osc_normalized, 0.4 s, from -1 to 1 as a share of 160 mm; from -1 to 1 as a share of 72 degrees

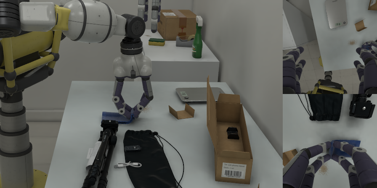R 742 -173 44, 6 2 -100, -89 -45 -6, 3, tips 29 -5 232, 29 23 234, -29 19 234, -29 -9 235. L 648 188 323, 0 0 -100, 30 -95 0, 202, tips 29 117 235, 29 -117 235, -29 -117 235, -29 117 235. Camera 1399 -1693 724, -36 87 -35, 92 39 3

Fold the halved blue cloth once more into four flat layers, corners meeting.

[-0.221, -0.109, 0.146, 0.074, -0.157, -0.020, 1.00, 0.000, 0.000, 0.000, 0.000, 0.000, 0.000, 0.000, 0.000, 0.000, 0.000, 0.000, 0.000, 0.000, 0.000, 0.000, 0.000, 0.000, 0.000, -1.00, 0.000, 0.000, 0.000, 0.000, 0.000, 0.000, 0.000, 0.000, 0.000, 0.000, 0.000, 0.000]
